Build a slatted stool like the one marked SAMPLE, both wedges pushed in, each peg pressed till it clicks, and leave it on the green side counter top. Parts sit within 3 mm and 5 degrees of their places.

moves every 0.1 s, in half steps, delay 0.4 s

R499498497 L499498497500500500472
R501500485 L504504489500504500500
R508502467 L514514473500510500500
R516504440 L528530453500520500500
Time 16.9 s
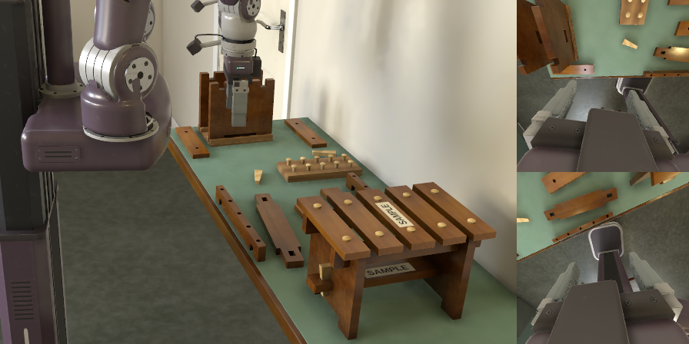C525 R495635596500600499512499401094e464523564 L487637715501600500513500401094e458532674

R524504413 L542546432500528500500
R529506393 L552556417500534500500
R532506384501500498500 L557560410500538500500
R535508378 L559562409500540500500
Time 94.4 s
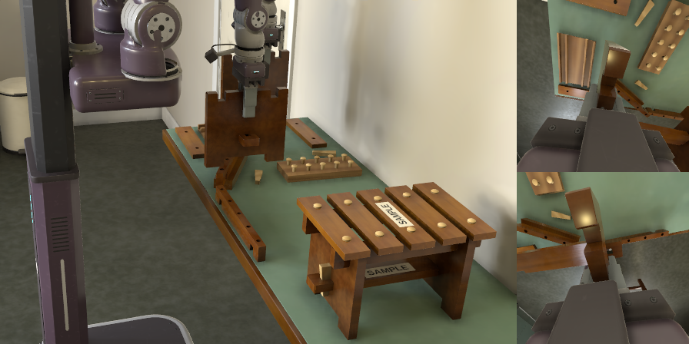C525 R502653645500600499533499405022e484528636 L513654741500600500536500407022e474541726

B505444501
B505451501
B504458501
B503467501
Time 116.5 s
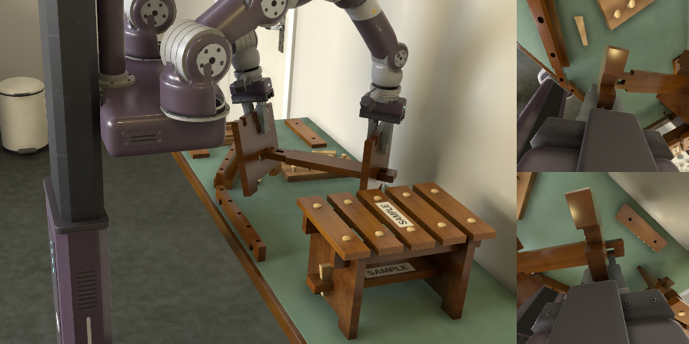C525 R578667634501600501591500458022e534563606 L510670667525596491588474460022e474549665

L508494495502500505500
L508492495502500505500
L508492495500500504500
R496496499500500500500 L496496499
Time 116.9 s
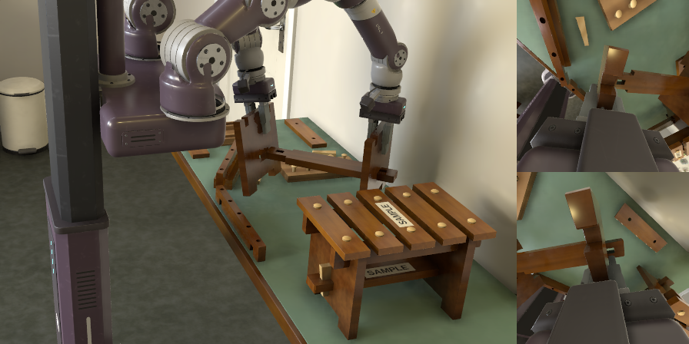C525 R579667634501600500591499458022e534562606 L511670666520598492589478460022e478548665

L496496500498500495500
R496494499
hold
hold
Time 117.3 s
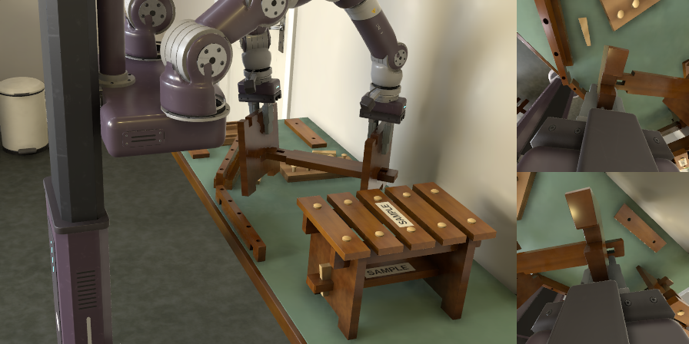C525 R579667634502600500591498458022e534562606 L512670666514599495590485459022e486546664

hold
hold
R494494500503500503500 L491496501
R492492499 L486496503499500497500
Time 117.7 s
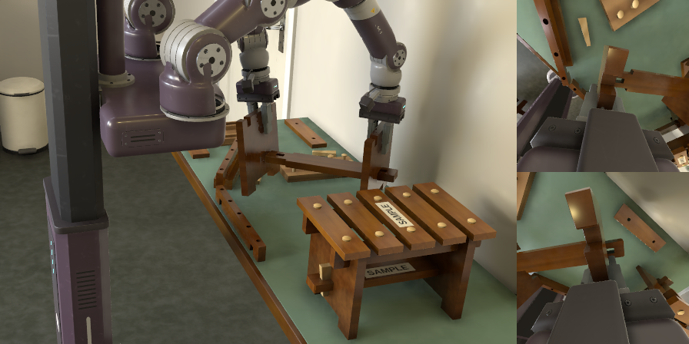C525 R579668634502600500591498458022e534562606 L512670666516599494590483459022e484546664

R493492497501500503500 L483498504498500495500
L484504503496500492500
L484508503493500489500
L487508501493500489500
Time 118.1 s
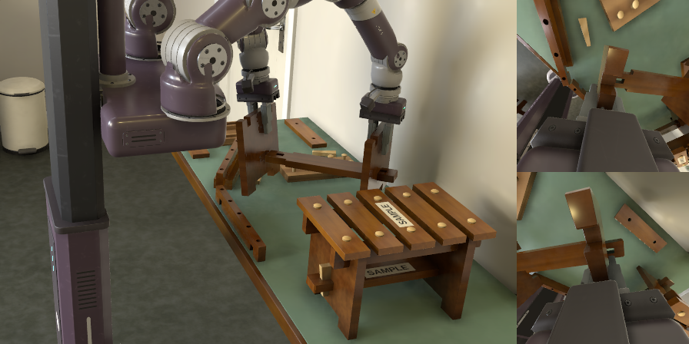C525 R578668634501600501591499458022e534562606 L511670666517598494590482459022e483546664

R498494499 L491502501496500492500
L496498499
hold
hold
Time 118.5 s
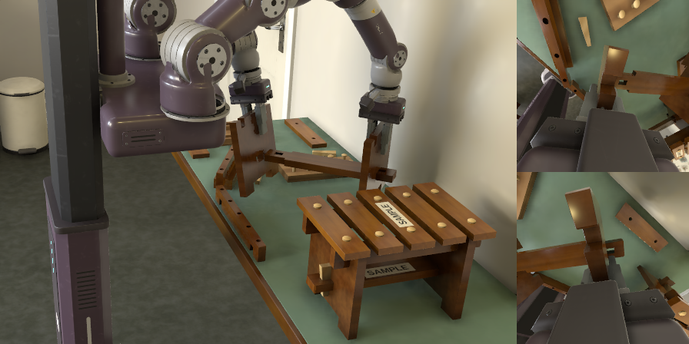C525 R578668634501600501591500458022e534562606 L509671668523597491588475460022e475549665

hold
hold
hold
hold
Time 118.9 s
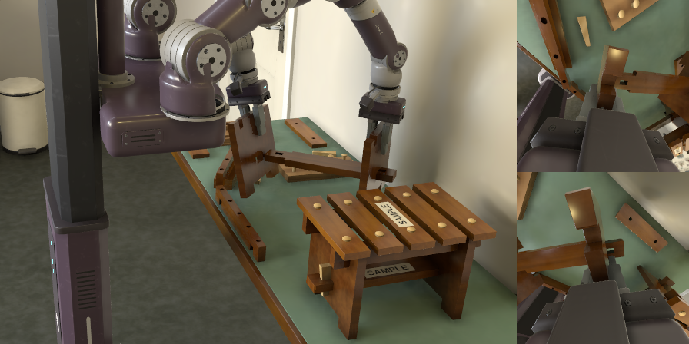C525 R578668634501600501591500458022e534562606 L508672668525596490588473460022e472551665

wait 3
L499496497
L503496497
L505496498501498498500
L505498498
L506496496
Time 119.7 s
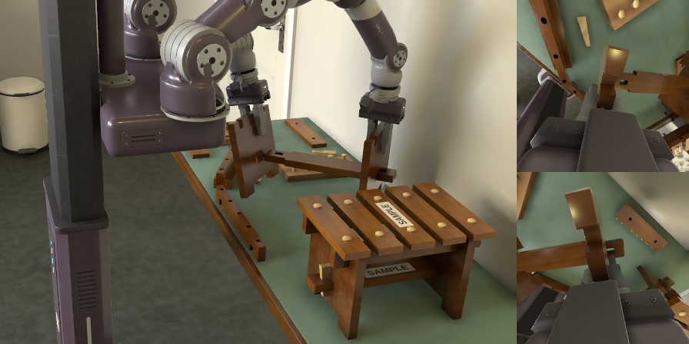C525 R578668634501600501591500458022e534562606 L508672668525596490588473460022e472551665

L506494496500500500500
L504494495
hold
R496494500501500503500
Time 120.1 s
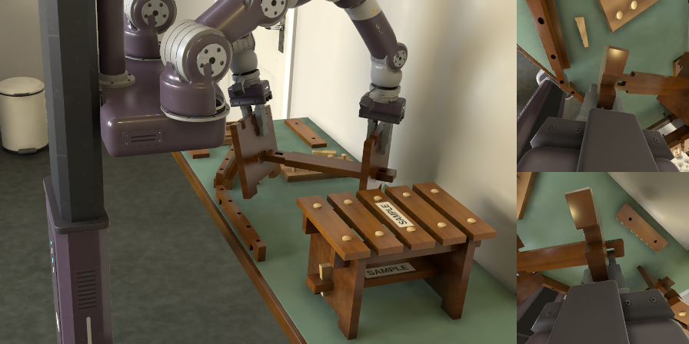C525 R578668634501600501591500458022e534562606 L510672667526596491588473461022e472551665

L499490497
L499488497
L499488497
L501490498
